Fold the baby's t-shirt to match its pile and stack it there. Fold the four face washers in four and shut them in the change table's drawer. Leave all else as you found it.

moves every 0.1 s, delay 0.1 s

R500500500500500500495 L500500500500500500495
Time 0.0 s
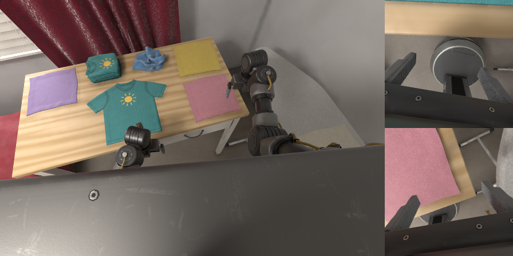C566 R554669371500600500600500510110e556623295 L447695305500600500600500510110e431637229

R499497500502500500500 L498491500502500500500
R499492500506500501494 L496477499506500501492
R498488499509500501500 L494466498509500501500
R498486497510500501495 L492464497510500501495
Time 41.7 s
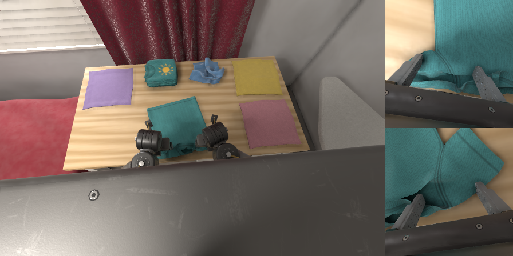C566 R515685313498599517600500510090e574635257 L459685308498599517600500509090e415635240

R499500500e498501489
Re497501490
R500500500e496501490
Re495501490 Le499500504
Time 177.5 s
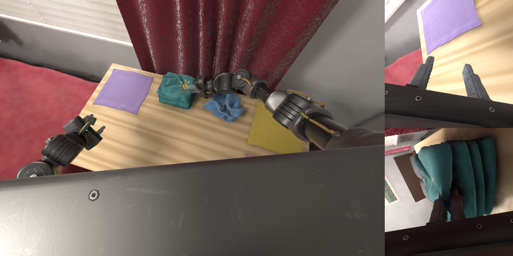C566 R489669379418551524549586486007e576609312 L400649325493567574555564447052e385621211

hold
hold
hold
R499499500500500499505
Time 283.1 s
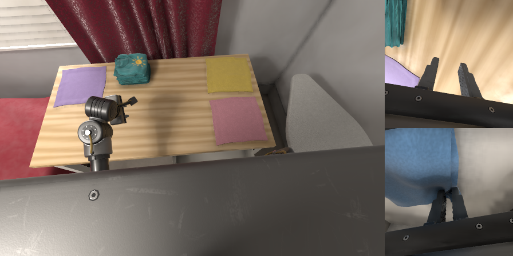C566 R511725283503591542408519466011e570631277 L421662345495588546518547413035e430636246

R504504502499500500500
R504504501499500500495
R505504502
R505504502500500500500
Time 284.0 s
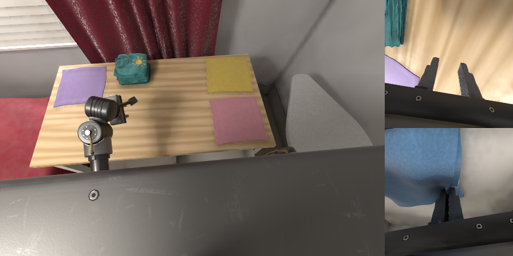C566 R513725284503591542408519466003e572631277 L421662345495588546518547413035e430636246

R503502501502500494500
R504499501504500488510
R503496501505500485504
R501495500505500486517
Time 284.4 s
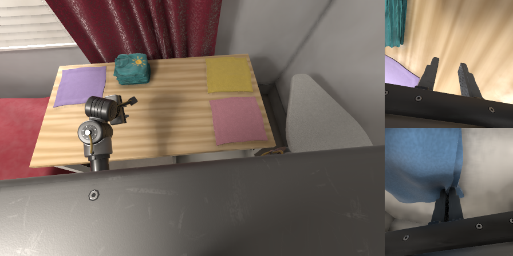C566 R513724284512589545410529466003e568631277 L421662345495588546518546413035e430636246

R497497498501500496500
R493499497497500508526
R492501497494500515500
R491501497494500516500
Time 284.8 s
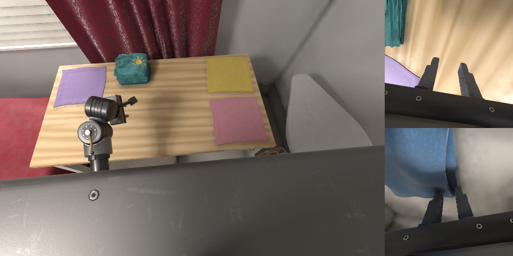C566 R512723283513588545411530466030e565632277 L421662345495588546518547413035e431636246

R494501497496500511500
R497501499
R499504500
R500508500
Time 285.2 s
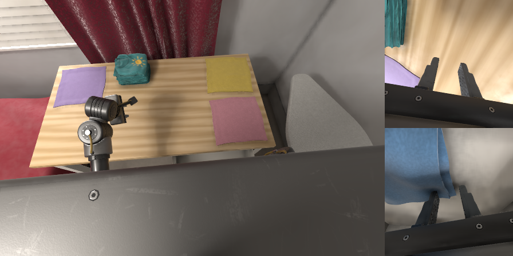C566 R510724282501591541408517465037e570631277 L421662345495588546518546413035e430636246

hold
R501503500500500500496
hold
R502502500501500499492
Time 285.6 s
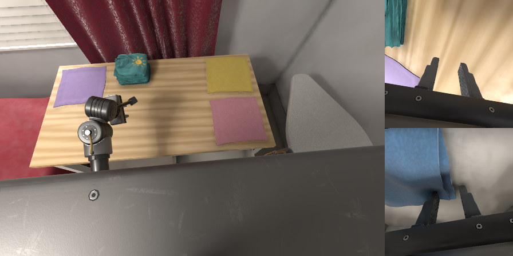C566 R510725282502591541408517465037e570631276 L421662345495588546518547413035e430636246

R502502501501500498500
R502502501501500497495
R503502501501500496500
R503502501501500496496
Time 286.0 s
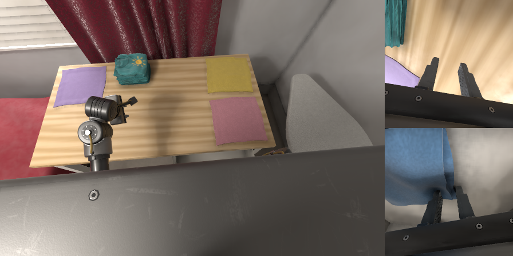C566 R510725283505590542408521466025e569632277 L421662345495588546518546413035e430636246

R504502501501500496500
R503502501502500495495
R504502501502500494500
R503503501503500493494
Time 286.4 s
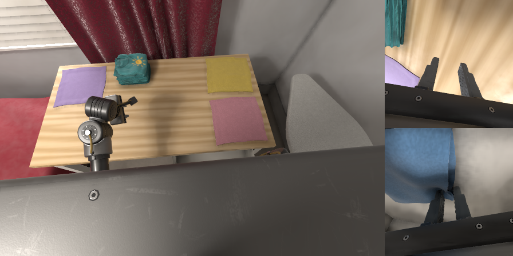C566 R511725283511589545410528466018e566632276 L421662345495588546518546413035e430636246

R504502501503500491500
R503502501503500490500
R504502501502500493500
hold
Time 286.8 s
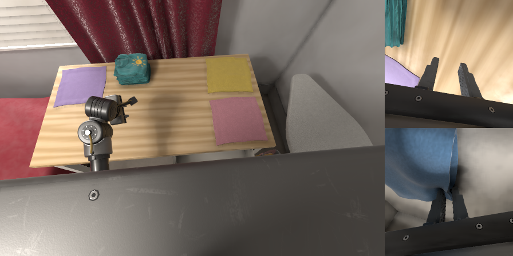C566 R512725283521585548414539468012e560632275 L421662345495588546518547413035e430636246

R504503502
hold
hold
R505503502500500499497
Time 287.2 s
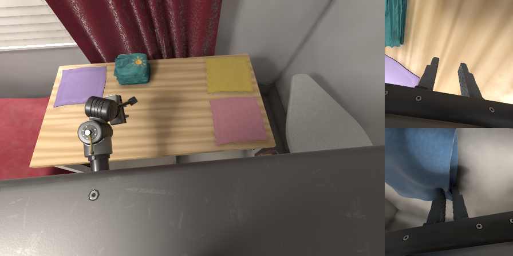C566 R512725283521585548414540468013e559632275 L421662345495588546518547413035e430636246

R506502502500500499494
R506502502500500499494
R505502502500500499494
hold
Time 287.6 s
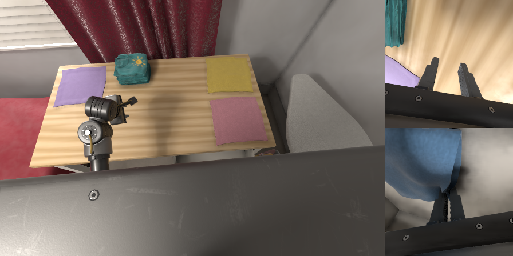C566 R513725283521585548414540468006e560632275 L421662345495588546518546413035e430636246

hold
hold
R501502501500500500490
hold
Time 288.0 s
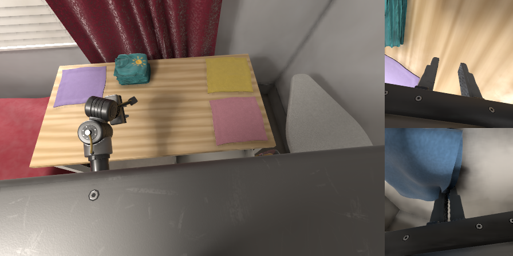C566 R513725283522585548415541468005e560632275 L421662345495588546518547413035e430636246

hold
hold
R502501501
R503496501
R504490501
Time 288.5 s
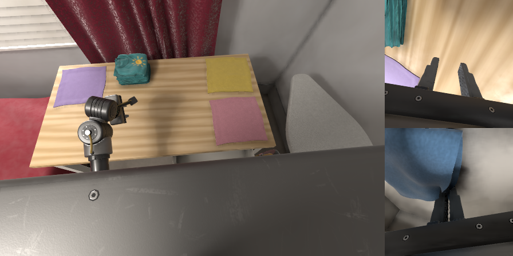C566 R513725283522585548414541468005e560632275 L421662345495588546518547413035e430636246

R506486502
R508485504
R509486505
R509488503
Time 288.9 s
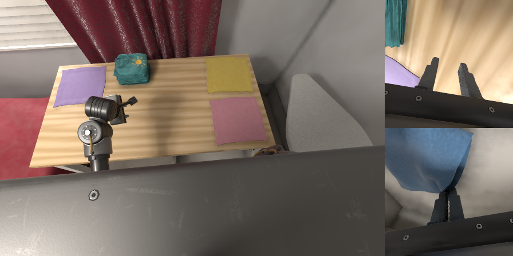C566 R515720284521585548414540467005e564631279 L421662345495588546518546413035e430636246

R506492502
R503497501
hold
hold
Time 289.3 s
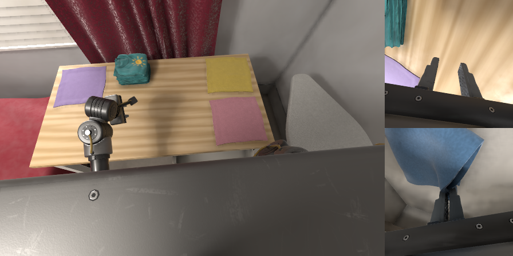C566 R518716285522585548414540468004e566630282 L421662345495588546518546413035e430636246

hold
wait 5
R509494504
R518490507
R522493509
